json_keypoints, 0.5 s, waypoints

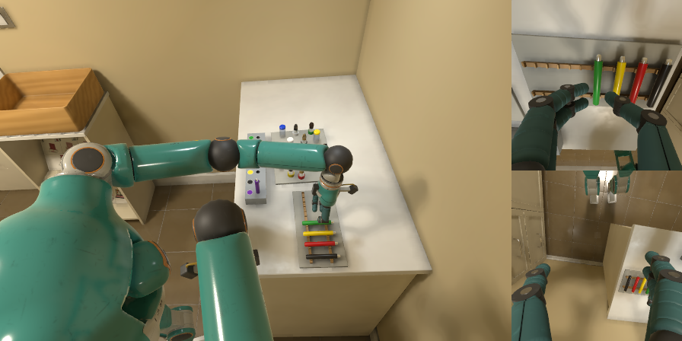R 337 -79 1079, 0 0 -100, 0 100 0, 126, tips 0 -75 146, 12 74 147, -12 74 147. L 604 171 874, -11 1 -99, -20 -98 1, 21, tips 0 20 145, 12 -19 146, -12 -19 146. Base. Camera 367 -309 1670, 8 66 -75, 98 -20 -7
{"right": {"points": [337.1, -79.1, 1199.3, 336.8, -152.5, 1079.6, 336.7, -6.4, 1079.1], "thumb": [0.0, -74.9, 145.6], "index": [11.5, 73.6, 146.7], "middle": [-11.5, 73.6, 146.7]}, "left": {"points": [617.2, 170.2, 992.8, 599.8, 151.0, 873.8, 608.1, 191.6, 873.3], "thumb": [0.0, 19.7, 145.0], "index": [11.5, -18.8, 146.5], "middle": [-11.5, -18.8, 146.1]}, "base": [0.0, 0.0, 0.000]}

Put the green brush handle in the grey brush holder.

{"right": {"points": [336.9, -78.7, 1199.5, 336.5, -152.1, 1079.6, 336.5, -6.0, 1079.3]}, "left": {"points": [618.8, 166.0, 950.0, 600.7, 149.6, 830.7, 609.3, 190.2, 831.1], "thumb": [0.0, 19.8, 144.9], "index": [11.5, -18.2, 146.3], "middle": [-11.5, -18.9, 146.0]}, "base": [-0.1, 0.2, 0.000]}
